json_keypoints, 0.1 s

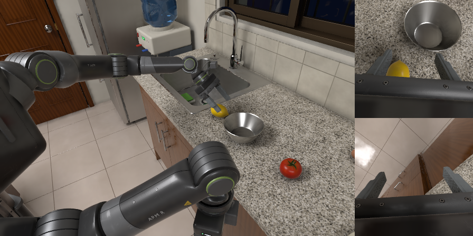R 595 66 1064, 0 0 -100, 0 100 0, 110. L 529 624 1007, 68 -18 -71, -26 -96 0, 82. Camera 640 -163 1556, -30 73 -61, 95 30 -10
{"right": {"points": [595.2, 66.5, 1183.8, 594.7, 1.3, 1063.9, 595.0, 131.3, 1063.7]}, "left": {"points": [446.9, 646.2, 1092.1, 515.5, 574.8, 1007.2, 542.4, 673.2, 1007.6]}}

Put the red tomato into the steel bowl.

{"right": {"points": [596.6, 66.5, 1183.2, 596.3, 1.4, 1063.2, 596.5, 131.4, 1063.1]}, "left": {"points": [482.7, 608.6, 1098.8, 550.7, 536.6, 1014.0, 578.3, 634.9, 1014.1]}}
